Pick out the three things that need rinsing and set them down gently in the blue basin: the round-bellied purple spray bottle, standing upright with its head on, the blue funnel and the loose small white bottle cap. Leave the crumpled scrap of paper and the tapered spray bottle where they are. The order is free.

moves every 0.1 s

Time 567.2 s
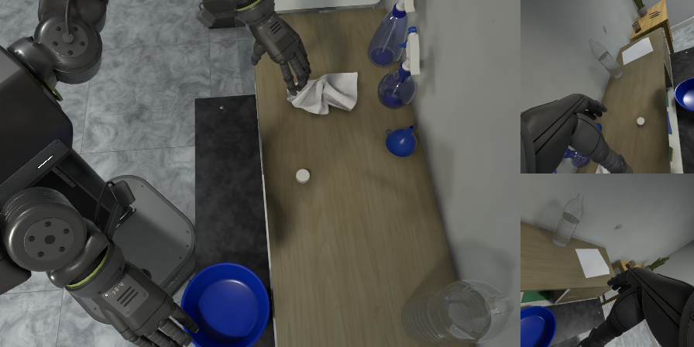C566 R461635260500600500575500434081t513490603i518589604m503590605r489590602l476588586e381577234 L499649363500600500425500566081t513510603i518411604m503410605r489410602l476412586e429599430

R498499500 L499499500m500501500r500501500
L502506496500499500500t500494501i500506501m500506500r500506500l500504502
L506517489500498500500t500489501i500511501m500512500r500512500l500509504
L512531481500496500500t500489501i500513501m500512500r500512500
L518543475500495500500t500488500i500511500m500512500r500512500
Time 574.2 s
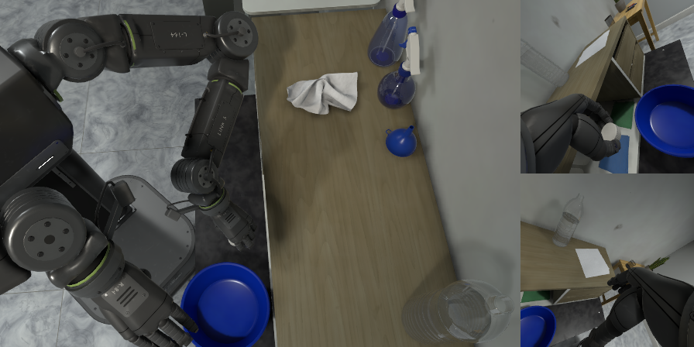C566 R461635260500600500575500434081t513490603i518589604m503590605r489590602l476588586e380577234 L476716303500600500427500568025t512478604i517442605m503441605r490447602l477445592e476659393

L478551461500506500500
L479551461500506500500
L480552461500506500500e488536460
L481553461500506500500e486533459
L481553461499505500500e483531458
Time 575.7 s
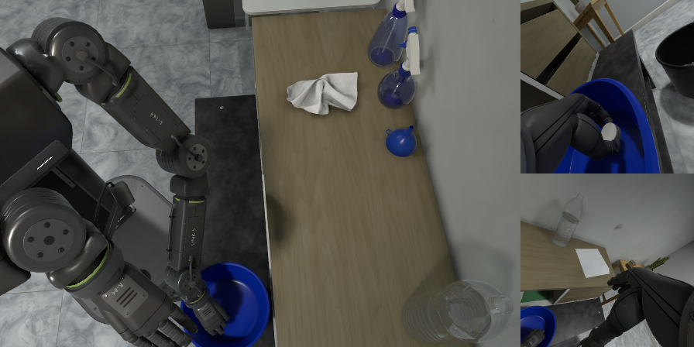C566 R461635260500600500575500434081t513490603i518589604m503590605r489590602l476588586e381577234 L457782264500600500441500581025t512478604i517442605m503441605r490447602l477445592e449693345

L500516502
hold
L500502501
hold
hold
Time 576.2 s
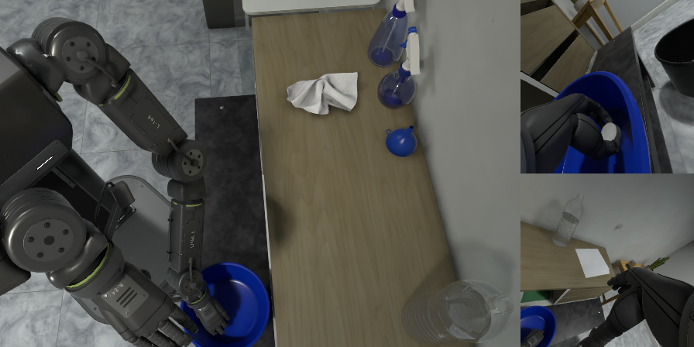C566 R461635260500600500575500434081t513490603i518589604m503590605r489590602l476588586e381577234 L457785265500600500441500581025t512478604i517442605m503441605r490447602l477445592e447694343

hold
hold
hold
L501500501
hold
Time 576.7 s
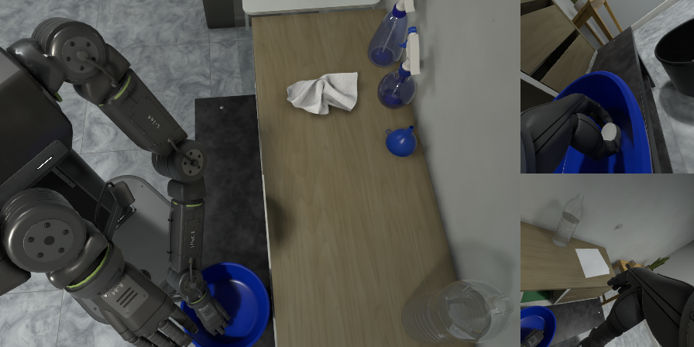C566 R461635260500600500575500434081t513490603i518589604m503590605r489590602l476588586e381577234 L457785265500600500441500581025t512478604i517442605m503441605r490447602l477445592e447694343

hold
hold
hold
L499500500
L499501500t501489498
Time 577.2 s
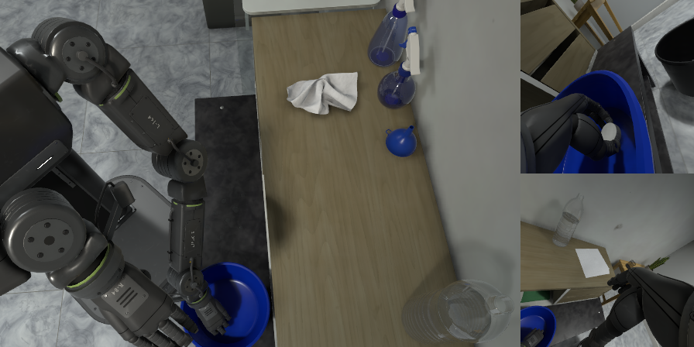C566 R461635260500600500575500434081t513490603i518589604m503590605r489590602l476588586e381577234 L457785265500600500441500581025t512478604i517442605m503441605r490447602l477445592e447694343

L499503500
L499503500
L500504501
L500504501
L499504500
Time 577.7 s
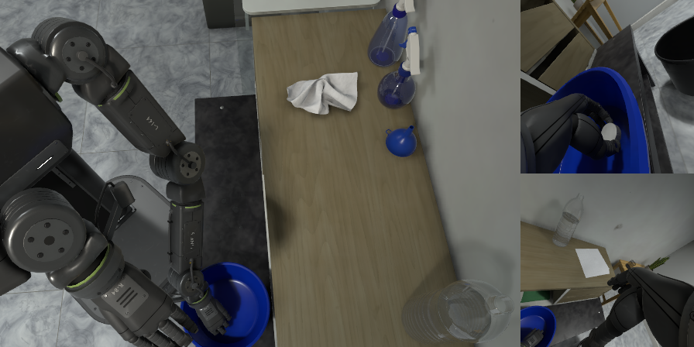C566 R461635260500600500575500434081t513490603i518589604m503590605r489590602l476588586e381577234 L457787265500600500441500581025t512479604i517442605m503441605r490447602l477445592e446694341

L499503500
L499503500
L500504501
L500499500
hold
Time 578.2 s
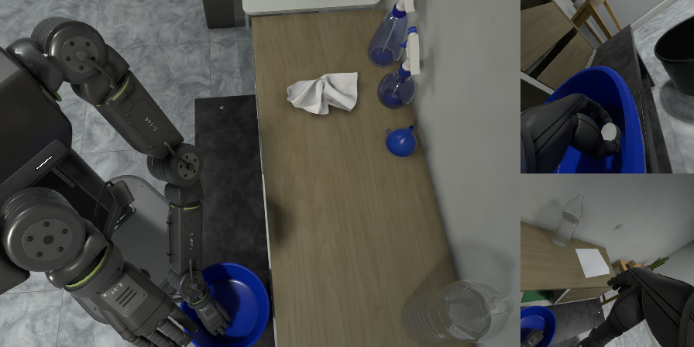C566 R461635260500600500575500434081t513490603i518589604m503590605r489590602l476588586e381577234 L457788265500600500441500581025t512479605i517442605m503441605r490447602l477445592e445694340

L500499501
hold
hold
hold
Lt502489498i500506499m501504500
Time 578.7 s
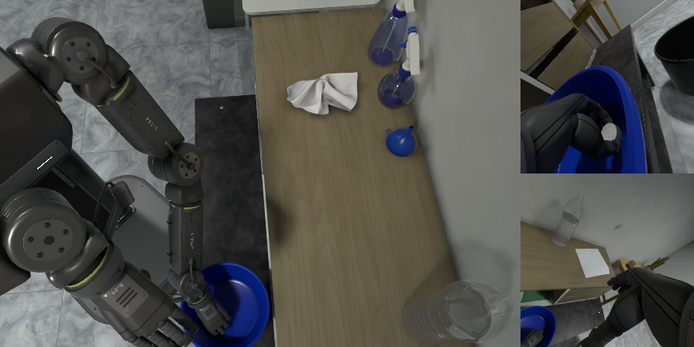C566 R461635260500600500575500434081t513490603i518589604m503590605r489590602l476588586e381577234 L457788265500600500441500581025t512479605i517442605m503441605r490447602l477445592e445694341

Lt501496499i500503499m500502500
Lt500501500i500499500m500500499
Lm500499500r500499500l500499500
Lt499501500i500498500m500498500r500497500l500497500
Lt500502500i500498500m500497500r500496500l500496500
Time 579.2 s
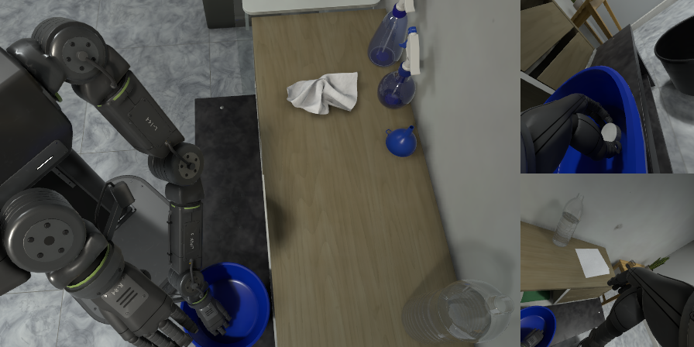C566 R461635260500600500575500434081t513490603i518589604m503590605r489590602l476588586e381577234 L457788265500600500441500581029t512481605i518440605m503440605r490445602l477444592e445694341

Lt500505500i500495500m500495500r500494500l500494500
Lt500507500i500495500m500494500r500491500l500490500
Lt500505500m500497500r500491500
Lt500502500i500498500l500494500
hold
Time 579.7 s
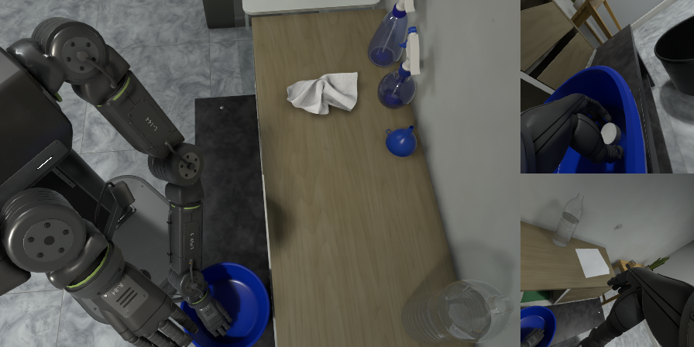C566 R461635260500600500575500434081t513490603i518589604m503590605r489590602l476588586e381577234 L457788265500600500441500581040t512487605i518435605m503434605r490434602l477433592e445695341

L500491500
L500479500
L501463503
L502451507500499500500
L506443514500498500500e534485536
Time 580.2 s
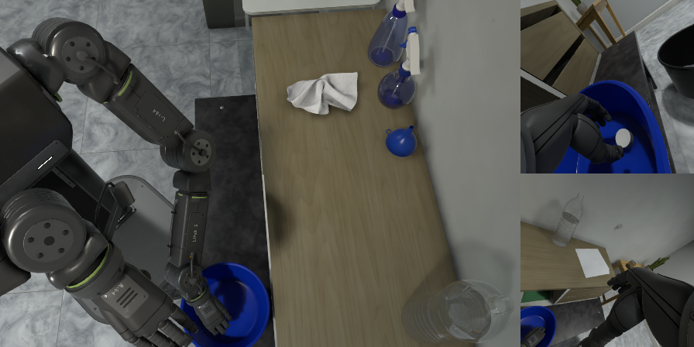C566 R461636260500600500575500434081t513490603i518589604m503590605r489590602l476588586e381577234 L458775266500600500440500580040t512487605i518435605m503434605r490434602l477432592e451693348

L510439521500497500500e535481539
L514438528500496500500e534478541
L516438532500495500500
L517438534500495501500
L517439534500495501500
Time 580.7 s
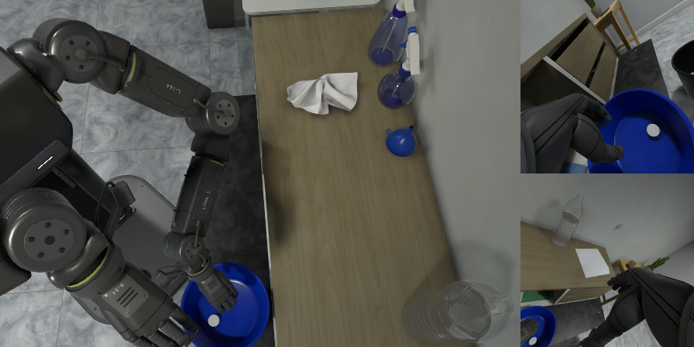C566 R461635260500600500575500434081t513490603i518589604m503590605r489590602l476588586e381577234 L464750278500600499435501576040t512487605i518435605m503434605r490434602l477432592e465684365

L518440534500495501500
L518440534501494500500e522467536
L519440535501494500500e520464535
L519440535500494500500e518461535
L520441535500494500500
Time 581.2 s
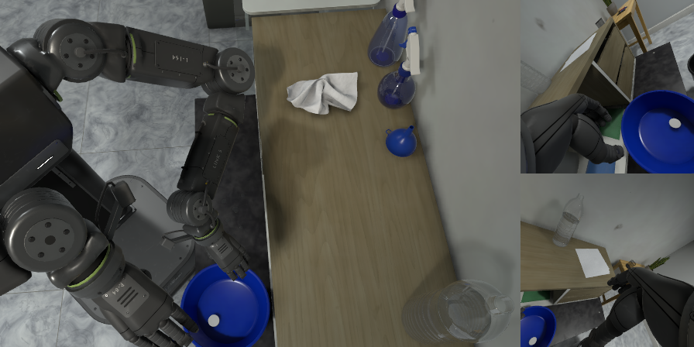C566 R461636260500600500575500434081t513490603i518589604m503590605r489590602l476588586e381577234 L473725292500600499429501571040t512487605i518435605m503434605r490434602l477432592e474671381

L522442535500493501500
L526445536500492500500
L532449537500491500500
L539457537500489500500
L546465537501487500500
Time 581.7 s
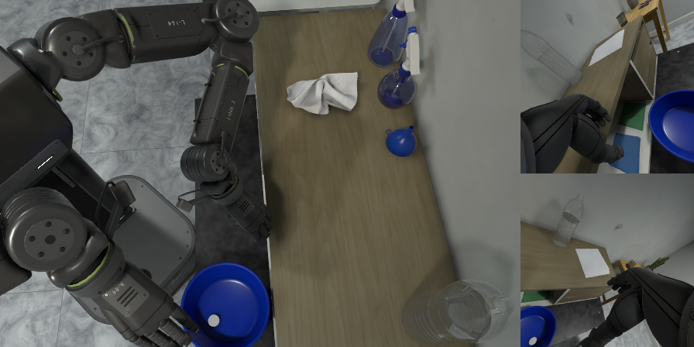C566 R461635260500600500575500434081t513490603i518589604m503590605r489590602l476588586e381577234 L486704307499600498421501561040t512487605i518435605m503434605r490434602l477432592e477652396

L551473537501486500500
L555477537501486499500
L557480537501486499500
L557482537500485499500
L557483537500485499500
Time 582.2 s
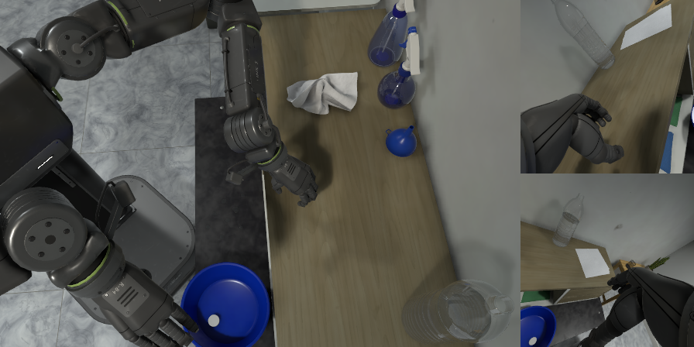C566 R461636260500600500575500434081t513490603i518589604m503590605r489590602l476588586e381577234 L510695323500600499410500543040t512487605i518435605m503434605r490434602l477432592e474639406

L557483537500485499500
L558483536500486498500
L557483536500486498500
L557483537500486498500
L557483537500485498500
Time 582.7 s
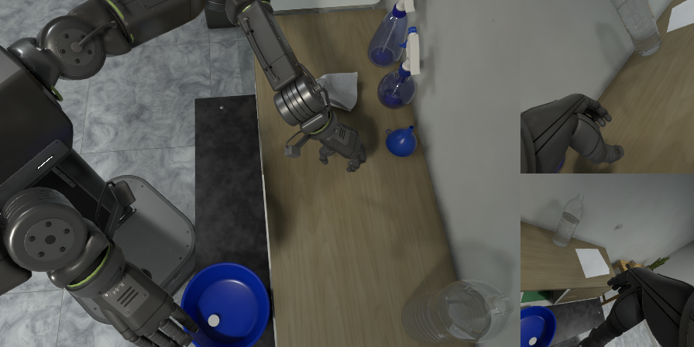C566 R461635260500600500575500434081t513490603i518589604m503590605r489590602l476588586e380577234 L535688338501600499403501524040t512487605i518435605m503434605r490434602l477432592e473634409

L557484537500485498500
L557485536501485497500
L557486536501485497500
L556487536501485496500e513509481
L553491534501486496500
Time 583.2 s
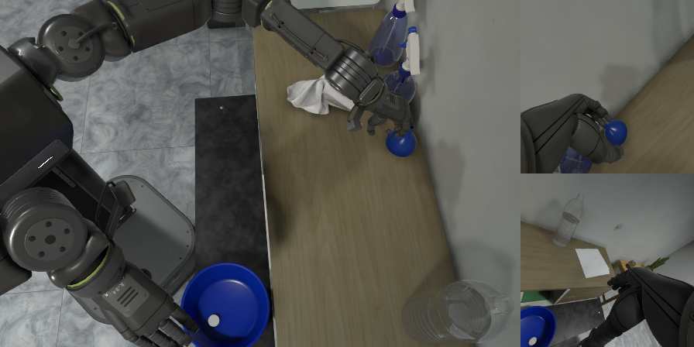C566 R461636260500600500575500434081t513490603i518589604m503590605r489590602l476588586e380577234 L560682353504600499400504502040t512487605i518435605m503434605r490434602l477432592e476636404

L548495531501488496500
L538504524501490496500
L527512517501493496500
L515513510
L506508504501498498500
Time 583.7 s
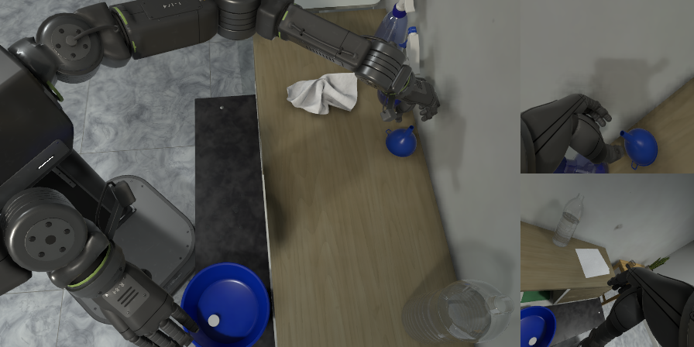C566 R461636260500600500575500434081t513490603i518589604m503590605r489590602l476588586e380577234 L574685362508600500401508491040t512487605i518435605m503434605r490434602l477432592e480640397

hold
hold
hold
hold
hold
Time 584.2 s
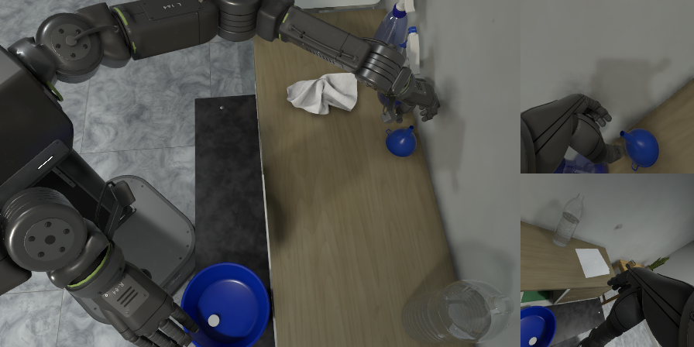C566 R461635260500600500575500434081t513490603i518589604m503590605r489590602l476588586e380577234 L574686362509600501401509490040t512487605i518435605m503434605r490434602l477432592e480641396

L498499499
hold
hold
hold
L502508499t500494500i500504501m500504501r500505500l500504500
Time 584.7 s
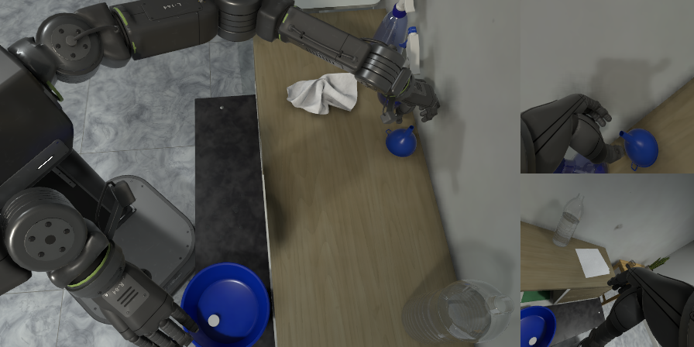C566 R461635260500600500575500434081t513490603i518589604m503590605r489590602l476588586e380577234 L574686361509600501401509490040t512487605i518435605m503435605r490434602l477432592e480641396

L505517498l500505500
L505525498t500494500i500505500m500505500r500505500l500505500
L503527499t500498499m500501499r500504500l500504500
L500523500t501494499i500505499m500502499
L499518500t500499500i500502500m500502500
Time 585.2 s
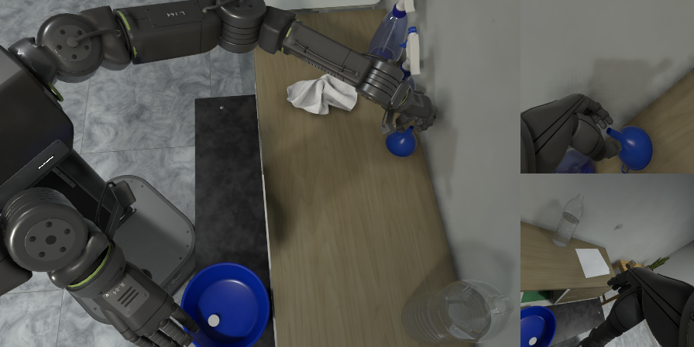C566 R461636260500600500575500434081t513490603i518589604m503590605r489590602l476588586e380577234 L576696361509600501401509490026t513479604i518442605m503439605r490441602l477439592e481645392

L498510500t500498500i500502500m500501501
Lt500493499i500504499m500502500
Lt500499500i500501500m501500500
L499499500t500502500i500499500m500501500
hold
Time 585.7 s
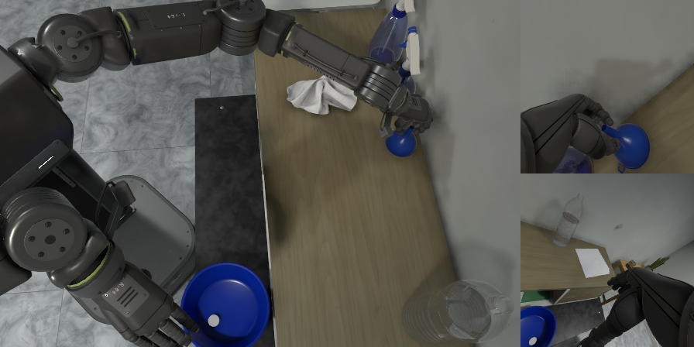C566 R461635260500600500575500434081t513490603i518589604m503590605r489590602l476588586e380577234 L576698361509600501401509490022t513476604i518444605m504441605r490441602l477439592e481646392

hold
Lt500497500i500504500m500505500r500505500l500505500
Lm500505500
Li500504500m500505500r500505500l500505500
L498499500t500497500i500505500m500505500r500505500l500505500
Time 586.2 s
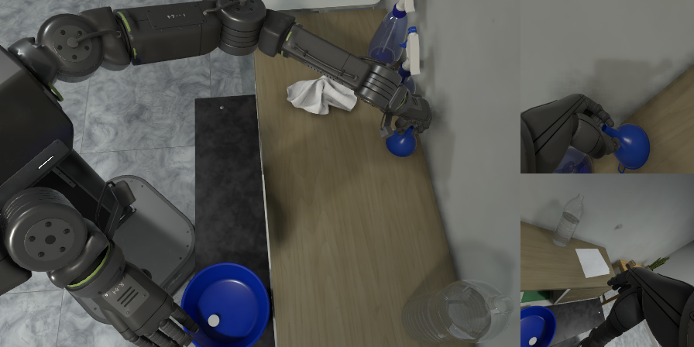C566 R461635260500600500575500434081t513490603i518589604m503590605r489590602l476588586e380577234 L576698361509600501401509490017t513476604i518447605m503447605r490447602l476445592e481646392

Lt500497500m500505500r500505500l500506500
Li500505500m500505500r500505500l500506500
Lt500497500i500505500m500505500r500506500l501506500
Lt500497500i500505500m500505500r500506500l501506500
Lt500501500i500501500m500506500r500506500l500505500
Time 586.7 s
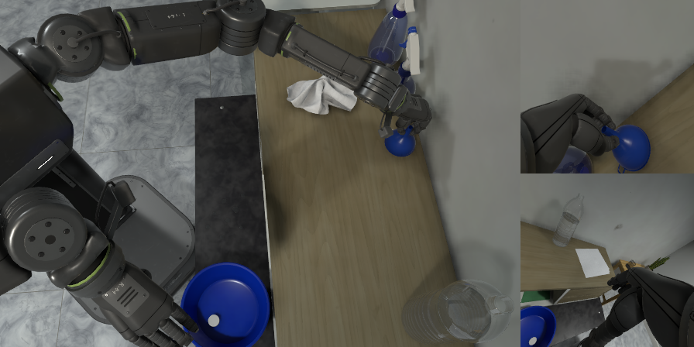C566 R461635260500600500575500434081t513490603i518589604m503590605r489590602l476588586e380577234 L576698361509600501401509490008t513473604i518452606m503454606r490455603l477454592e481646392

Lt500498499i500502499m500501499r500505500l500504500
Lt500492498i500504498m500501499
Lt501488497i499505498
L498494500t501491498m500501499
L498486500m500503498
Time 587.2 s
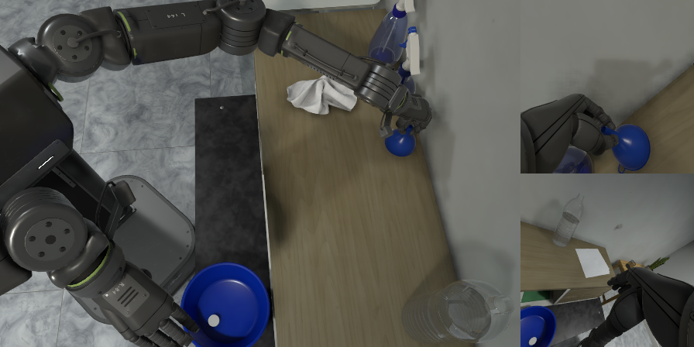C566 R461636260500600500575500434081t513490603i518589604m503590605r489590602l476588586e380577234 L576697361509600501401509490006t513471604i517453605m503453606r490459603l477457592e481646392

L496478500i500506498
L492474499
L490478499t500492497
hold
L495494500t500491497
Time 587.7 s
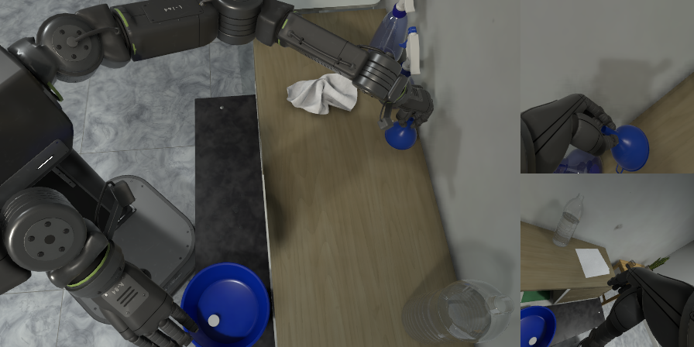C566 R461635260500600500575500434081t513490603i518589604m503590605r489590602l476588586e380577234 L574690361509600501401509490005t513471604i518453605m503454605r490459603l477457592e480643395

hold
hold
Lt501491497
Lt501490497i499507498m501504498l500501500
hold
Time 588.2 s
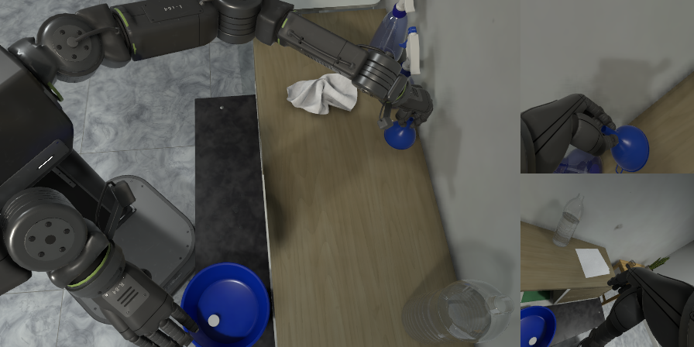C566 R461635260500600500575500434081t513490603i518589604m503590605r489590602l476588586e380577234 L573689361509600501401509490005t513471604i518453605m503454605r490459603l477457592e480642396

L492498496500502501500
L481498489500504501500
L467498481500508502500
L454498474499511503500
L445498469499514504500t501488496
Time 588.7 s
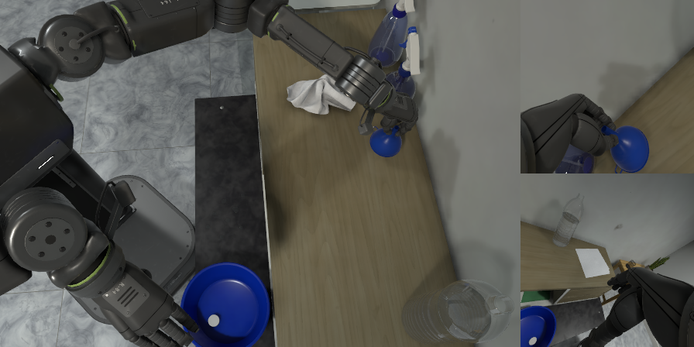C566 R461635260500600500575500434081t513490603i518589604m503590605r489590602l476588586e380577234 L563689354507600500400507499005t513471604i518454606m504454605r490459603l477458592e478640401

L439498465500515504500
L437498464500516504500
L436498463500516503500
L436498464500516503500
L436499464500516503500
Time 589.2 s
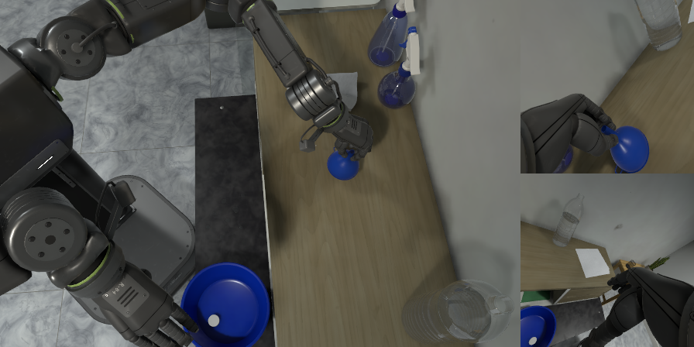C566 R461636260500600500575500434081t513490603i518589604m503590605r489590602l476588586e380577234 L537689340503600500402503522005t513471604i518453606m504454605r490459603l477458592e473634409

L436498464500516503500
L436499463499516502500
L437498463499516502500
L437499463499516502500
L437499463500515502500
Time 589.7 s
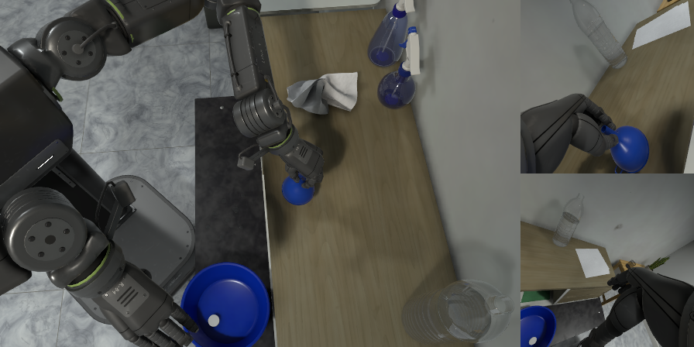C566 R461635260500600500575500434081t513490603i518589604m503590605r489590602l476588586e381577234 L511688325501600499410501543005t513471604i518453606m504454605r490459603l477458592e472634409

L436501463499516502500e509514485
L437504463499516501500
L439509462499516501500
L444519463499515501500
L452532464499514501500
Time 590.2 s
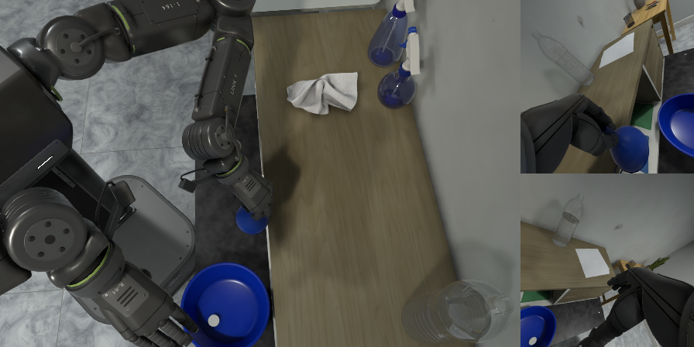C566 R461635260500600500575500434081t513490603i518589604m503590605r489590602l476588586e381577234 L488692311499600498420501560005t513471604i518453606m504453605r490459603l477458592e477643401

L460544466499512500500
L469553469499510499500
L475558471498508499500
L479561472498507499500
L481562473498507498500
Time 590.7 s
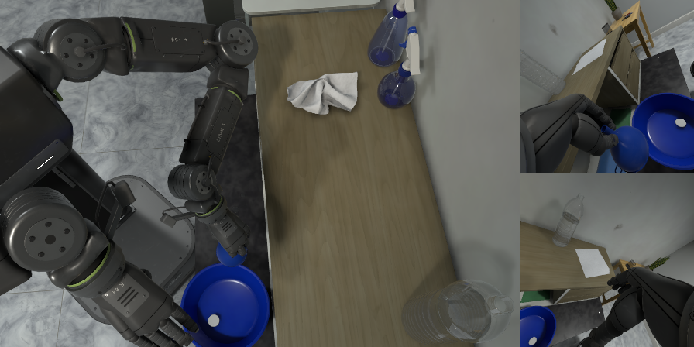C566 R461635260500600500575500434081t513490603i518589604m503590605r489590602l476588586e381577234 L474716296500600497431502572005t513471604i518453606m504453605r490459603l477458592e476662390

L482563473498506498500e486538474
L483564474497506498500e485536474
L483564474497506498500t502489497i499508497e482534474
L484565475496506498500e479534474
L485565477496505497500e476533474
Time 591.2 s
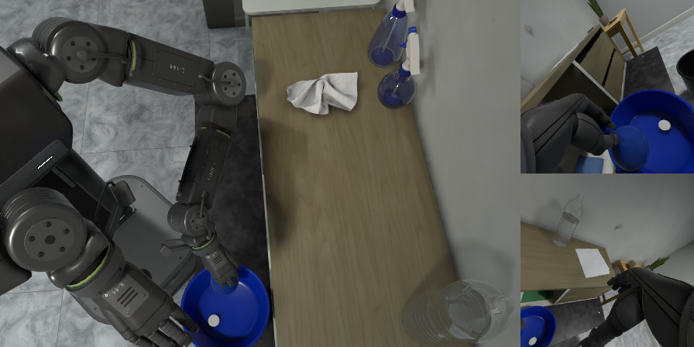C566 R461635260500600500575500434081t513490603i518589604m503590605r489590602l476588586e381576234 L467743285502600493437507578005t513471604i517453606m504454605r490459603l477458592e469677379

L487564479495505497500
L489560483496504498500
L492555488497503499500
L495547494
L498538498
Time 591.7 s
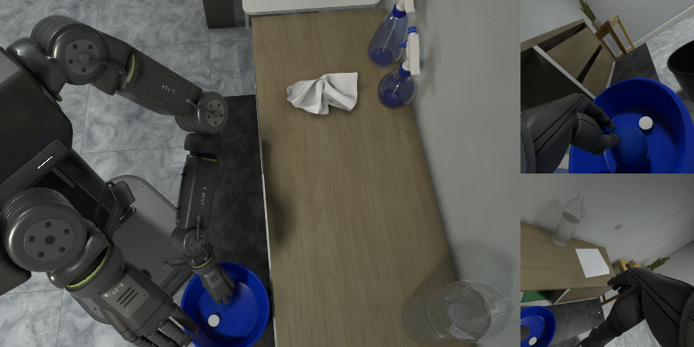C566 R461635260500600500575500434081t513490603i518589604m503590605r489590602l476588586e381577234 L463767279503599488441511580005t513471604i517453606m504454605r490459603l477458592e458689369

L499528501
L500519501
L500512501t500488496i500508497m500504499e496503494
L500507500e499501496
Le501500497
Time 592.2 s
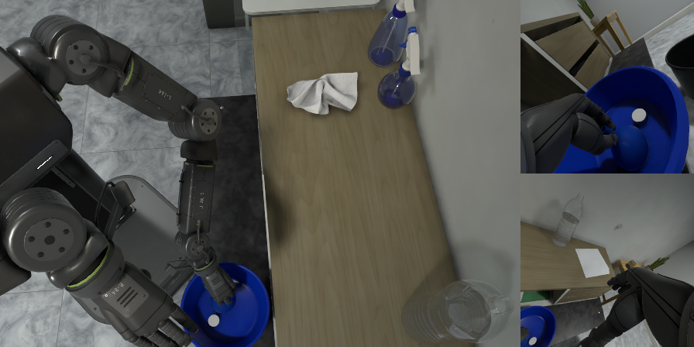C566 R461636260500600500575500434081t513490603i518589604m503590605r489590602l476588586e381577234 L463774279503599488441511580005t513471604i518453606m503453606r490459603l477458592e454692366

hold
hold
hold
hold
L500499501
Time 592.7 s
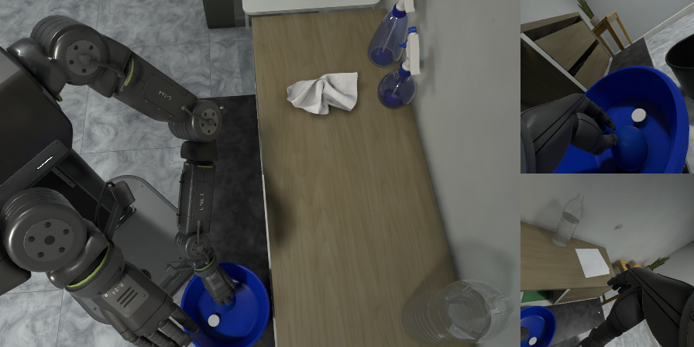C566 R461635260500600500575500434081t513490603i518589604m503590605r489590602l476588586e381577234 L463774279503599488441511580005t512471604i518454606m503453606r490459603l477458592e454692366

L501500501
hold
hold
hold
Lt501492497i500506498m500504498
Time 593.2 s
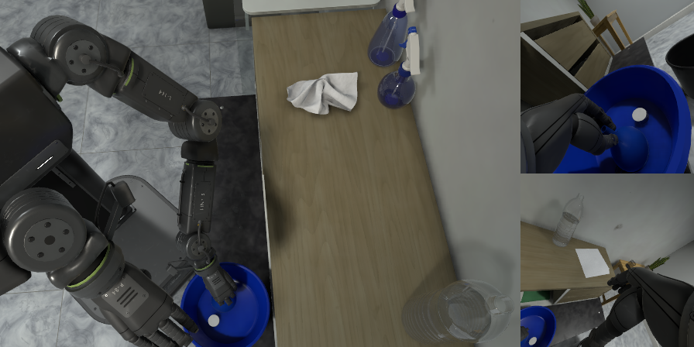C566 R461635260500600500575500434081t513490603i518589604m503590605r489590602l476588586e381577234 L464774279503599488441511580005t512471604i518454606m503453606r490459603l477458592e454692366

Lt500497499i500502499m500501499
Lt500501500i500499500m500499500r500499500l500499500
Lt500501500i499498500m500498500r500498500l500498500
Lt500502500i500498500m500498500r500497500l500497500
Lt500502500i500498500m500497500r500497500l500497500
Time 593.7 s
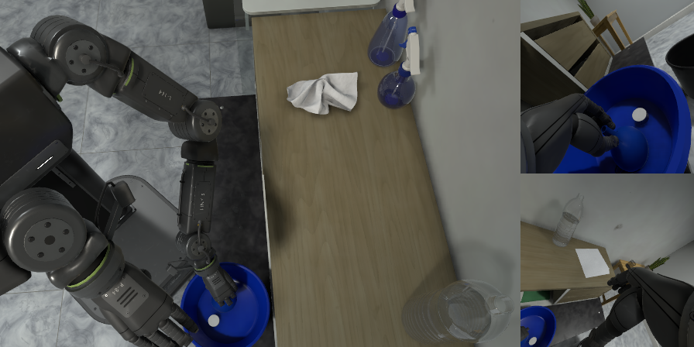C566 R461635260500600500575500434081t513490603i518589604m503590605r489590602l476588586e381577234 L464774279503599488441511580010t512473604i518451606m503451606r490457602l477456592e454692366

Lt500505500i500493500m500493500r500493500l500495500
Lt500510500i500488500m500489500r500481501l500484500
Lt500515500i500485499m500486499r500479500l499480500
Lt500511500i500488499m500488499l500482500
Li500493500r500492499l501489499
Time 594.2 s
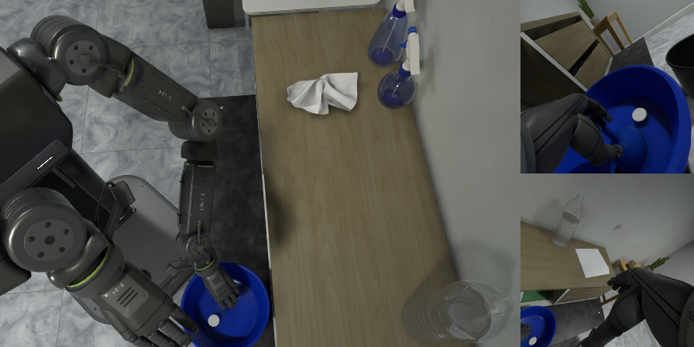C566 R461635260500600500575500434081t513490603i518589604m503590605r489590602l476588586e381577234 L464774279503599488441511580040t512487604i518435605m503435605r490435603l476434592e454692366

hold
hold
hold
L499497500
L499489500
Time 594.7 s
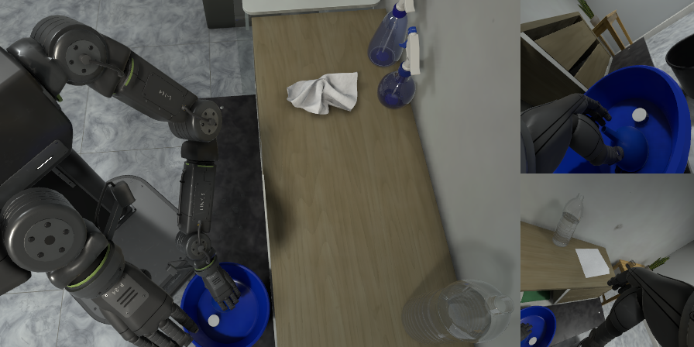C566 R461636260500600500575500434081t513490603i518589604m503590605r489590602l476588586e381577234 L464774279503599488441511580043t512488604i518433606m503433605r489433602l477431591e454692366

L499478501
L501463504
L503451508501499500500
L506443515502497501500e526476524
L508440522504495501500e526471527
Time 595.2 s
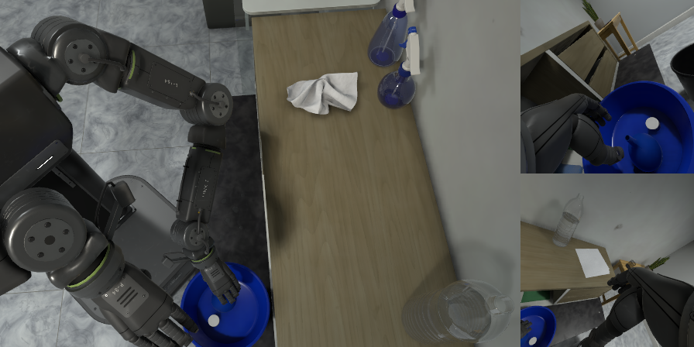C566 R461636260500600500575500434081t513490603i518589604m503590605r489590602l476588586e381577234 L465757282503599489439510579043t512488604i518433606m503433605r489433602l477431591e461686373

L510440529505494502500e525469529
L512441533505493502500e522467531
L512442535504493502500e520465532
L513442536504492501500
L514443537503492501500
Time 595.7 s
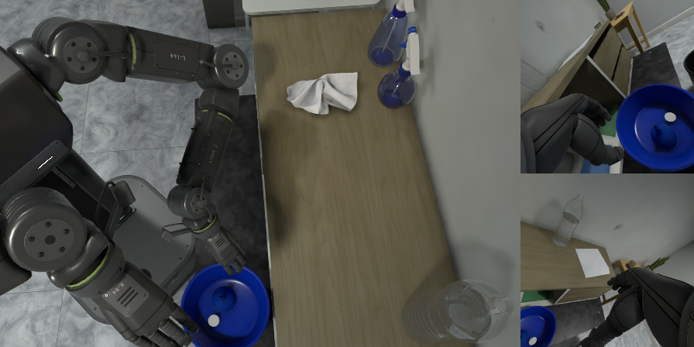C566 R461636260500600500575500434081t513490603i518589604m503590605r489590602l476588586e381577234 L470734295502600495432505573043t512488604i518433606m503433605r489433602l477431591e470673386

L515443537503492501500
L516444537502492501500
L518445537502492501500
L523448538502491501500
L529452538502491501500
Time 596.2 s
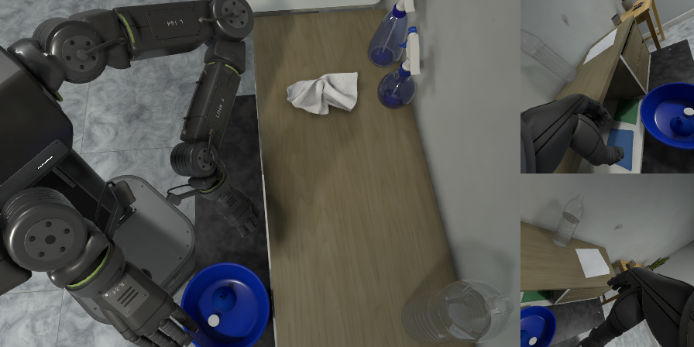C566 R461636260500600500575500434081t513490603i518589604m503590605r489590602l476588586e381577234 L479710312501600498423502564043t512488604i518433606m503433605r489433602l477431591e474654400

L535457539501490500500
L540461540501490500500
L543465540501489500500
L545467541501489500500
L546469541500489500500
